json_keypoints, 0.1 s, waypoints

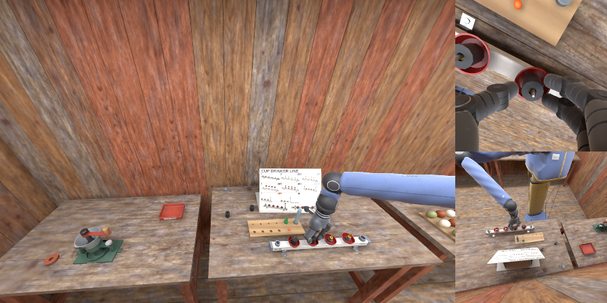R 496 -571 99, -2 -3 -100, 25 -97 2, 33, tips 0 -29 176, 15 27 178, -15 26 178. Base. Camera 143 -31 884, 85 -20 -50, -23 -97 -1
{"arm": {"points": [498.7, -567.8, 218.6, 489.4, -545.1, 98.2, 502.5, -596.6, 99.2], "thumb": [0.0, -28.9, 176.4], "index": [15.2, 27.0, 178.1], "middle": [-15.2, 26.5, 177.6]}, "base": [0.0, 0.0, 0.000]}

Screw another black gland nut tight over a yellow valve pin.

{"arm": {"points": [497.9, -567.5, 218.2, 487.2, -546.9, 97.8, 503.5, -594.6, 98.7], "thumb": [0.0, -26.9, 176.4], "index": [15.2, 24.0, 178.1], "middle": [-15.2, 24.5, 177.6]}}
